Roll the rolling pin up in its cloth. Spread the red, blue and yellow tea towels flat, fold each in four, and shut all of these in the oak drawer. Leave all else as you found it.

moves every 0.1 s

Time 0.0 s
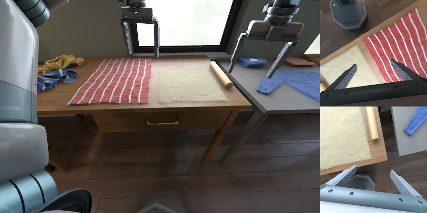C541 R589556362500600500594500466128e618502283 L479549397500600500406500534128e416497341 E519542

R500499499 L500499499
E510498
E535494
E568488
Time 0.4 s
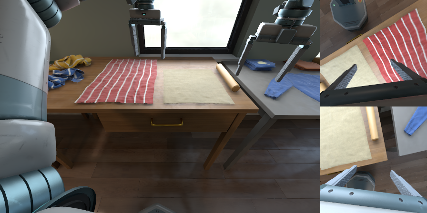C541 R599557355500600500591500458128e622502273 L492549398500600500409500542128e425497347 E524541

E598483
E613480
E610480
E588484
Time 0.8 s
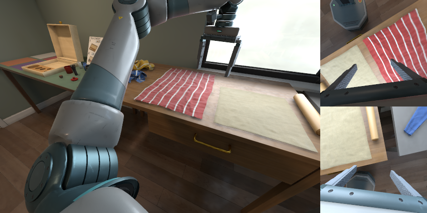C536 R644558295500600500563500422128e628504213 L567551381500600500437500578128e485499366 E550536

E554491
hold
hold
hold
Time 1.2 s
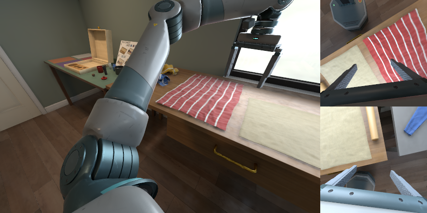C535 R652559275500600500552500414128e625505195 L587551370500600500448500585128e503499366 E558535

hold
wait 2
B501499501
B506495507
B515487517
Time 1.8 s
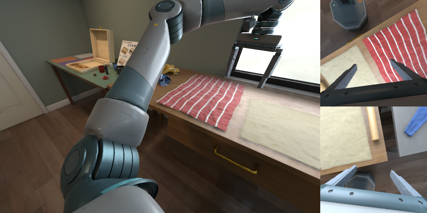C535 R652558275500600500552500414128e624505194 L587551370500600500448500586128e504499367 E558535

B525479529
B534471539
B541466546
B546462551
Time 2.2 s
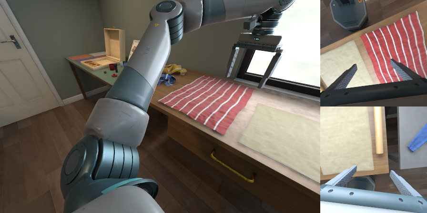C535 R652559275500600500552500414128e621505193 L588551371500600500448500586128e504499367 E558535

B548461555
B548461556
B546463553
B542466547
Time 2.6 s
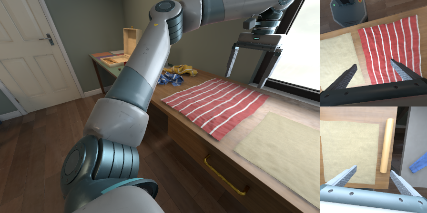C535 R652559275500600500552500414128e621505193 L587551370500600500448500586128e503499367 E558535

B535471540
B526478531
B517485521
hold
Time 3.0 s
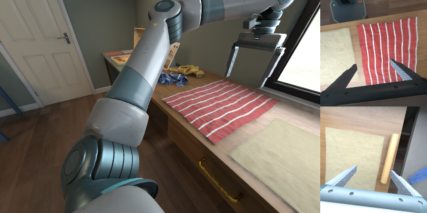C535 R651559275500600500552500414128e623504194 L587551370500600500448500585128e502499367 E558535

hold
hold
hold
hold
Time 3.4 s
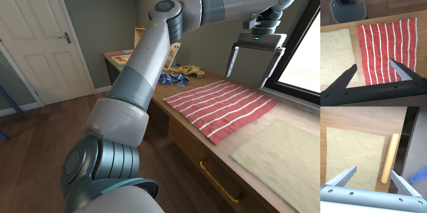C535 R652559275500600500552500414128e625504195 L587551370500600500448500586128e503499367 E558535

hold
hold
hold
hold
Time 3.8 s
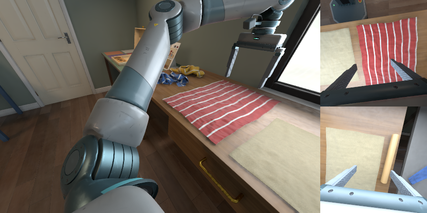C535 R652559275500600500552500414128e625505195 L587551370500600500448500586128e503499367 E558535

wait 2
E494500
E473502
E442505
E408508
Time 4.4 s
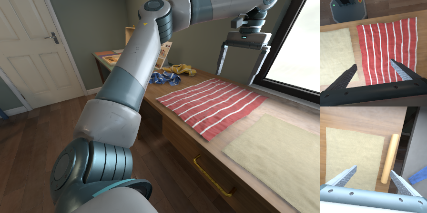C535 R646559290500600500560500420128e627504207 L573551378500600500440500580128e490499367 E552536

E380510
E364511
E362512
E374511
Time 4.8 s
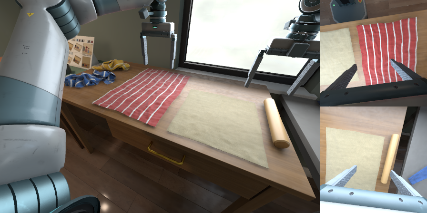C538 R593558359500600500593500462128e619503278 L484550397500600500407500537128e419498343 E521538

E399509
E434506
hold
hold
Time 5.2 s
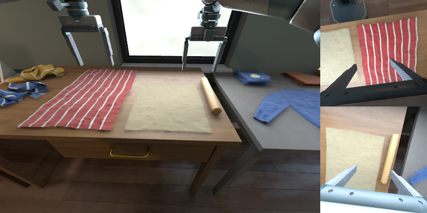C540 R542557384500600500600500497128e595503318 L427549382500600500400500503128e384497309 E501540

hold
hold
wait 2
R507503501500500500460 L502500496500503500460
R516508503500501500460 L505501494500507500460
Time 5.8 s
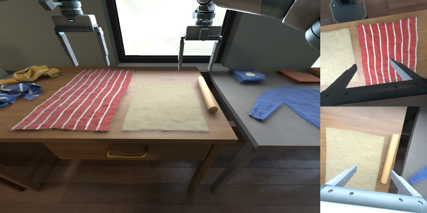C540 R540557385500600500600500499126e593503320 L425549381500600500400500502120e383497308 E500540

R527515506500501500460 L508503490500512500460
R534520508500502500485 L510505487500516500460
R537524509 L511506485500518500500
R537526509501502500500 L512507484500520500500
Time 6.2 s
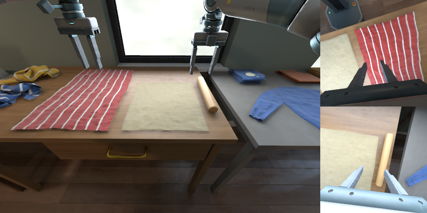C540 R550564388500600500600500497080e600507319 L427551377500600500402500519050e381499307 E500540

R533528508501502500500 L512507484500520500500
R529528507500502500500 L511507485500521500500e496503499
R521528505500502500500 L510507485500521500500
R515528503e508513502 L510507485500521500500
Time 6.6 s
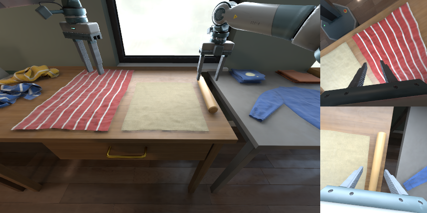C540 R560574391500600500600500494080e606514319 L431554372500600500409500543050e379500306 E500540

R509528502 L510507485500521500500
R506528501 L510507485500521500500
R504529500 L509508486500521500500
R502529500 L508508486500520500500
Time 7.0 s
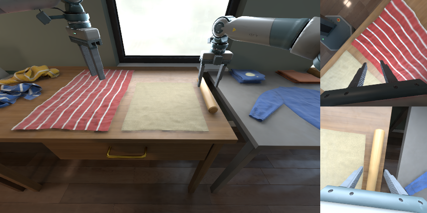C540 R563584391500600500600500494080e609518319 L434557367499600500423499564050e377502306 E500540

R501528500 L508507487500520500500
R501526500 L507506488500519499500
R501522499 L506505490500516499500e499504501
R501517499 L504504492499512500500
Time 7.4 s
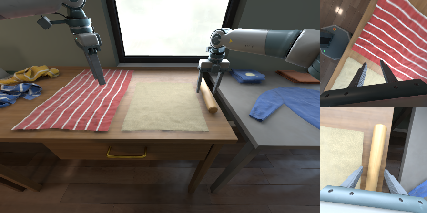C540 R563594392500600500600500494080e610523320 L437560363500600501440500580050e375504305 E500540

R500509499 L503502495
L502500497500503500500
R500501499
hold
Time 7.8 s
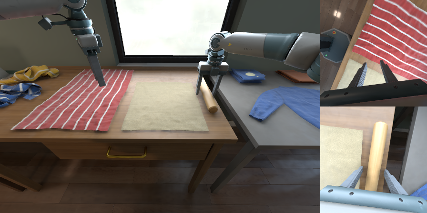C540 R563596392500600500600500494080e611524320 L437560362500600500444500583050e375503305 E500540

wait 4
R500498498 L500499498
hold
L500498498
hold
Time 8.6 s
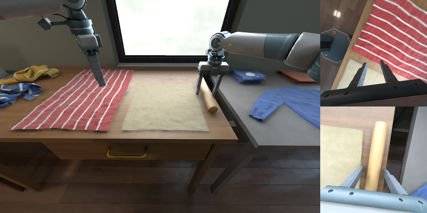C540 R563596391500600500600500494080e611524320 L437560362500600500444500583050e375503305 E500540

hold
hold
R500499499500500500460
R500499499500500500460
R500499499500500500460
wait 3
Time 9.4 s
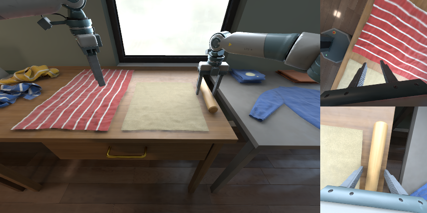C540 R563596391500600500600500494076e611524320 L437560362500600500444500583050e375503305 E500540

R500499499500500500460
R500499499500500500460
R501499499500500500490
R501499499500500500490
R501499499500500500490
hold
hold
R500499499
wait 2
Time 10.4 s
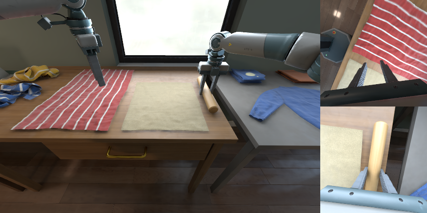C540 R564596391500600500600500494044e611524320 L437560362500600500444500583050e375503305 E500540

R499493498500502500500 L502501496500503500500
R498486498500504500500e495491500 L504503494500507500500
R495476497500507500500 L506506490500512500500
R492471496501508500500 L508507488500516500500
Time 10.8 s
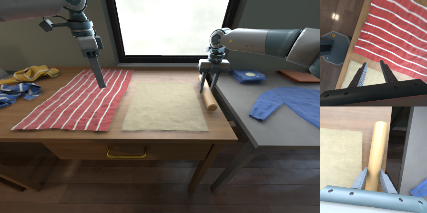C540 R563592391500600500599500488044e610521320 L439562360500600500452500588050e374504305 E500540

R489471494501511500500 L509509486500519500500
R487477494500513500500 L509508486500520500500
R484483493500516500500 L508507487500520500500
R482489491500518500500 L507507487500520500500
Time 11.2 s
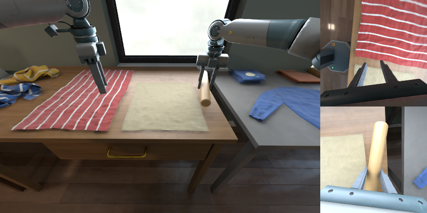C540 R558585389500600500596500472044e608517319 L442565356500600500474500597050e373506306 E500540

R478491489500520500500 L507506488500520500500e500505503
R475492488500521501500 L507506488500519500500e500504502
R472493487500521501500 L506505489500519500500e500504502
R470494487500521500500 L506505490500519500500e500505503
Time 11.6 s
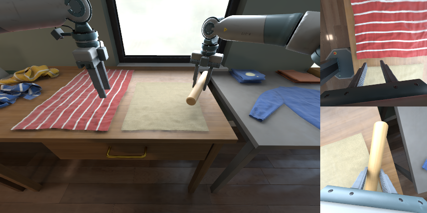C540 R549582385500600500586500449044e605513320 L444567352500600500498500600050e373507306 E500540

R469494486500521500500 L505504490500519500500
R468495485500521500500 L505504490500519500500
R468496484500521500500e481488503 L505504490500519500500
R468497484500521501500 L506505490500519500500
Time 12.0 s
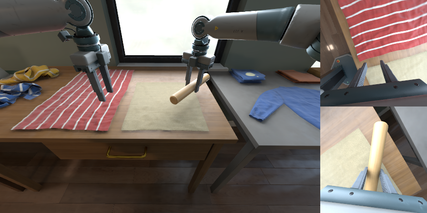C540 R538582381500600500570500429044e599509321 L446569349500600500521500598050e372509307 E500540

R468497485500521501500 L506505490500519500500
R469497485500521500500 L506505490500519500500
R468498484500521500500 L506505489499520500500
R467499482500521500500 L506505489499521500500e500505503
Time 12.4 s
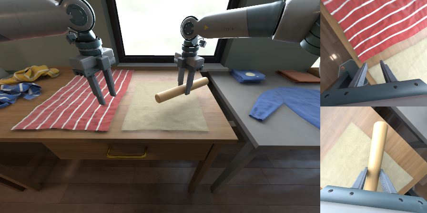C540 R527581376500600500549500413044e593505321 L448571346499600500543500590050e372511308 E500540

R466501481500520501500 L506505489500522500500
R465502480500520501500e475490503 L506504489500522500500
R466504481500520500500 L507505490500521500500
R467506482500521500500 L506505490500521500500
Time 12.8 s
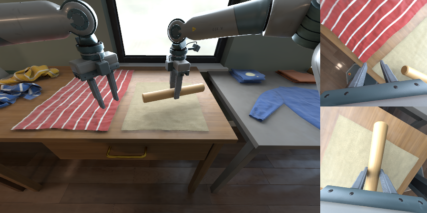C540 R515583370500600500526500404044e585501322 L450573343499600500565500576050e372513309 E500540

R470507484500521500500 L507506490500521499500
R475509485500520500500 L507505490500521499500
R482514489500517501500 L507505490500521500500
R488518492500514501500 L507505491500520500500e503504505
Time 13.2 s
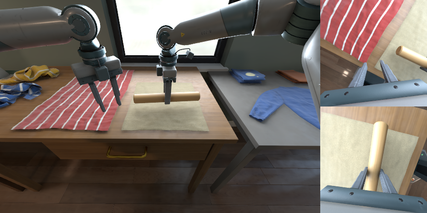C540 R506587366500600500503500400044e578500323 L452575340500600500582500557050e373515310 E500540

R493522495500509501500 L507505493500516500500
R496522496500505500500 L505503495500512500500
R499516498 L503502496500507500500
hold
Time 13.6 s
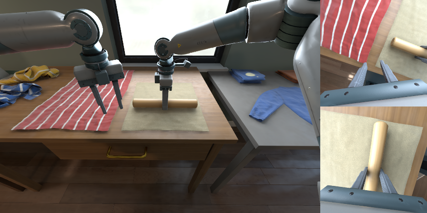C540 R505595365500600500497500400044e576502325 L453577338500600500589500545050e373516311 E500540

hold
hold
hold
R501499499500501500512
hold
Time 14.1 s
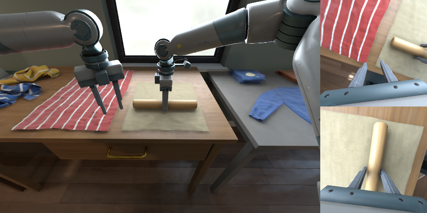C540 R505595365500600500496500400056e576503325 L453577338500600500589500545050e373516311 E500540

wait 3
R500499499
hold
hold
R501490499 L501499499500500500506
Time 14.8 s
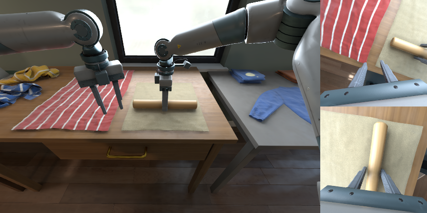C540 R505595365500600500496500400056e576503325 L453577338500600500589500545050e373516311 E500540

R501480499e499491495
R501467498e499485491
R501461497500502500500 L501498499500501500500
R503467495500508500500 L501499499500502500500
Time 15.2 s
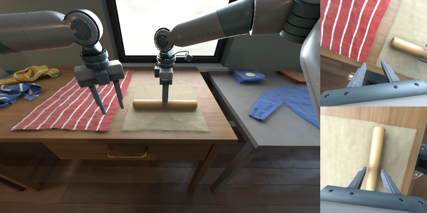C540 R505586365500600500496500400056e576498322 L453577338500600500589500545056e373516311 E500540

R507480492500515500500 L502499499500504500500
R512491488500520500500 L503501498500505500500
R516495484500521500500 L505501498500505500500
R519496480500521500500 L506502497500505500500
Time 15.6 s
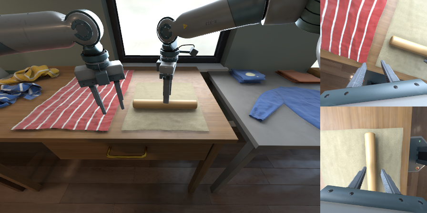C540 R508581361500600500476500403056e579493318 L454577338500600500591500540056e373517312 E500540

R521496478500521500500 L506502497500505500500
R522497477500521500500e517485483 L506503497500505500500
R522498478500521500500e516485483 L507503497501505500500
R521499479500521500500 L507503497501505501500
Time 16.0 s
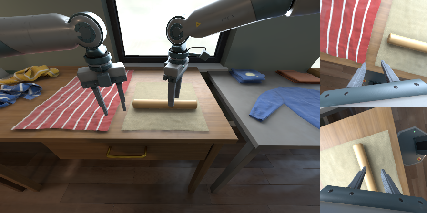C540 R515580354500600500452500412056e585487312 L456578337500600500594500535056e375517313 E500540

R519499480500521500500 L507503497500506501500
R518500481500521500500 L507504497500506500500
R517500482499521500500 L507504497500507500500
R517501482499521500500 L508504497500507500500
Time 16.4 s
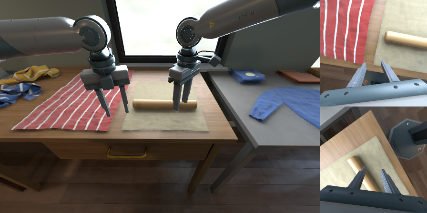C540 R521580348500600500431500427056e590483306 L458580336500600500596500528056e376518315 E500540

R517502482500521500500e514495489 L509504496500508500500
R517504482500521500500e518501493 L510505496500508500500
R517505482500521500500e521507496 L510505496500508500500
R517506483500521500500e522510498 L510506496500507500500
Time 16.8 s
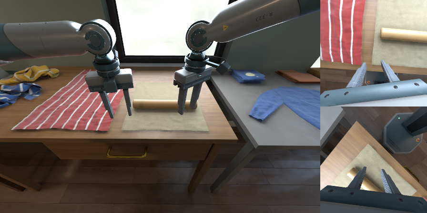C540 R527582342500600500415500447056e596482303 L461582335500600500598500519056e379519317 E500540

R516507483500521500500e518507497 L511507496500507500500
R516508484499521500500e517508497 L511509496500507500500
R515510485500521500500e517509498 L511510496500508500500
R514511486500521500500e515509499 L511512496500508500500
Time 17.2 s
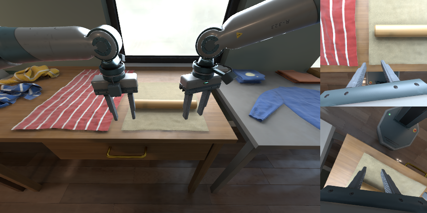C540 R532585336500600500405500470056e603484301 L464585334500600500599500510056e382520320 E500540

R513513486500521500500e514510501 L512512496500508500500
R512515488500520500500e513513503 L512515496500507500500
R510517490500518500500e511514505 L511517496500507499500
R508520493499514500500e510518509 L509521497500505499500
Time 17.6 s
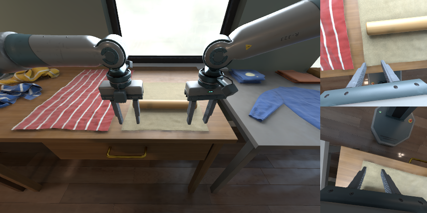C540 R536590332500600501400500494056e608488301 L468590333500600500600500501056e385523323 E500540

R505521495500509500500e509521512 L507521497500504500500
R503515497e506518511 L505516498
Re503511507
hold
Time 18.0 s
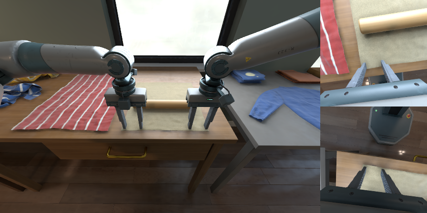C540 R537596331500600500400500502056e610493304 L470596333499600500600501497056e386526324 E500540

R499499499500500500500
hold
hold
R500500499
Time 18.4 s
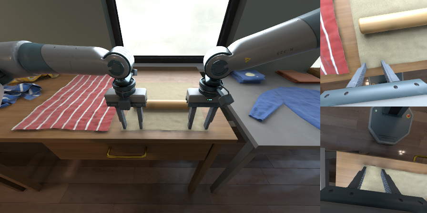C540 R537596331500600500400500502056e610494304 L471596333500600500600500498056e387526325 E500540

hold
L499500499
R500501499 L499501499
R500502499 L500503499
R500504499 L500503499
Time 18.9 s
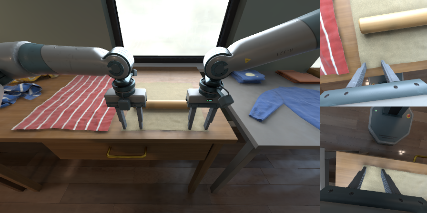C540 R537597331500600500400500502056e610494304 L470597333500600500600500498056e386527325 E500540

L500503499
R500502499 L500502499
L500502499
hold
hold
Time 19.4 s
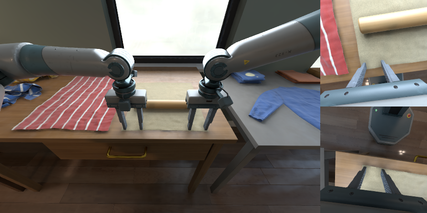C540 R537597331500600500400500502056e610494305 L470597333500600500600500498056e386527325 E500540

R499501500500500500497 L501502499500500500497
R497501500 L503502499
R496501499500500500497 L504502499500500500497
R494501499 L505502499
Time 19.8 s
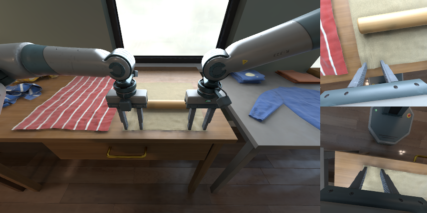C540 R537597331500600500400500502050e609494305 L471597333500600500600500498051e387527325 E500540

R494501499500500500497 L506502499500500500497
R494501499 L507502499
R494501499500500500497 L507502499500500500497
R494501499 L507502499e506498503
